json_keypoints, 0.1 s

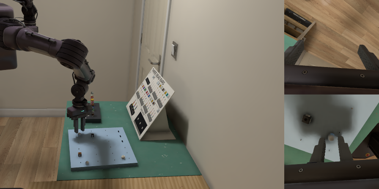R 344 -289 53, 0 0 -100, -99 -12 0, 25. L 350 373 320, 0 0 -100, 0 100 0, 110. Base. Camera -267 -1477 764, 59 72 -36, 79 -61 8
{"right": {"points": [343.5, -288.8, 172.9, 365.8, -286.0, 52.9, 321.5, -291.2, 52.9]}, "left": {"points": [350.5, 373.5, 439.9, 350.2, 438.4, 319.8, 350.3, 308.4, 320.0]}, "base": [0.0, 0.0, 0.000]}

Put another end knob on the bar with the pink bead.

{"right": {"points": [343.9, -288.8, 161.5, 366.1, -286.1, 41.5, 321.8, -291.3, 41.5]}, "left": {"points": [350.5, 373.4, 439.9, 350.4, 438.2, 319.8, 350.4, 308.2, 320.0]}, "base": [-0.1, -0.2, 0.000]}
